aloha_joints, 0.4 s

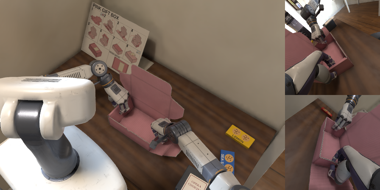R joints 56 23 -87 93 59 -43 -4, 467 62 793, 2 1 -100, 26 96 2, 0, tips 17 36 106, 19 51 108, 6 45 63, -10 43 56, -22 42 51. L joints 19 54 -31 94 94 -71 -73, 450 283 812, 0 -5 -100, -9 99 -5, 13, tips 15 -33 123, 23 -61 125, 6 -61 124, -10 -43 58, -22 -41 52. Torso joints 724. Base. Camera -14 -301 1866, 45 42 -79, 67 -74 -1
[0.330, 0.949, -0.533, 1.638, 1.645, -1.236, -1.267, 0.13, 0.015, -0.033, 0.123, 0.023, -0.061, 0.125, 0.006, -0.061, 0.124, -0.010, -0.043, 0.058, -0.022, -0.041, 0.052, 0.978, 0.398, -1.526, 1.622, 1.033, -0.755, -0.064, 0.00, 0.017, 0.036, 0.106, 0.019, 0.051, 0.108, 0.006, 0.045, 0.063, -0.010, 0.043, 0.056, -0.022, 0.042, 0.051, 0.724, 0.000, 0.000, 0.000]

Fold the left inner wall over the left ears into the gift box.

[0.333, 0.939, -0.539, 1.624, 1.639, -1.235, -1.275, 0.00, 0.018, -0.065, 0.108, 0.021, -0.045, 0.119, 0.005, -0.046, 0.117, -0.010, -0.043, 0.057, -0.022, -0.042, 0.051, 0.974, 0.394, -1.529, 1.610, 1.039, -0.753, -0.068, 0.04, 0.016, 0.031, 0.107, 0.018, 0.056, 0.109, 0.006, 0.045, 0.063, -0.010, 0.044, 0.056, -0.022, 0.042, 0.051, 0.724, 0.000, 0.000, 0.000]
